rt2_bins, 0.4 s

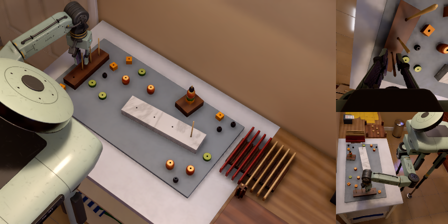R 612 303 98, 0 0 -100, 38 -93 0, 21. Base. Camera -278 -679 1649, 48 30 -82, 60 -80 6

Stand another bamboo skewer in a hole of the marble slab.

0 128 128 127 128 128 128 255 128 128 128
